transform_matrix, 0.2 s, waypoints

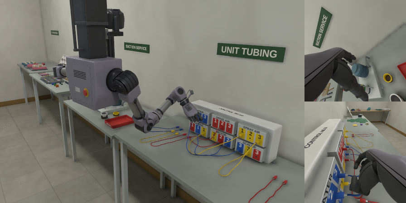R 550 -344 149, 53 -16 -83, -48 -87 -14, 9, tips 16 29 108, 22 63 109, 5 43 74, -11 40 67, -27 38 59. L 469 483 298, 9 34 -94, -98 -12 -14, 96, tips 15 12 123, 26 -105 124, 5 -106 125, -16 -106 122, -40 -102 103. Base. Camera -694 -1105 730, 69 66 -31, 69 -72 1
right matrix: 0.699 -0.477 0.533 0.550 -0.470 -0.868 -0.161 -0.344 0.539 -0.138 -0.831 0.149; gripper: 0.009; thumb: 0.016 0.029 0.108; index: 0.022 0.063 0.109; middle: 0.005 0.043 0.074; ring: -0.011 0.040 0.067; little: -0.027 0.038 0.059
left matrix: 0.162 -0.983 0.091 0.469 -0.934 -0.123 0.337 0.483 -0.320 -0.139 -0.937 0.298; gripper: 0.096; thumb: 0.015 0.012 0.123; index: 0.026 -0.105 0.124; middle: 0.005 -0.106 0.125; ring: -0.016 -0.106 0.122; little: -0.040 -0.102 0.103
base: 0.000 0.000 0.000

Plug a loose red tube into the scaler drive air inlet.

right matrix: 0.776 -0.443 0.449 0.541 -0.434 -0.892 -0.130 -0.343 0.458 -0.094 -0.884 0.149; thumb: 0.015 0.029 0.108; index: 0.022 0.064 0.109; middle: 0.005 0.043 0.075; ring: -0.011 0.039 0.066
left matrix: 0.162 -0.983 0.091 0.469 -0.933 -0.123 0.337 0.483 -0.320 -0.140 -0.937 0.299
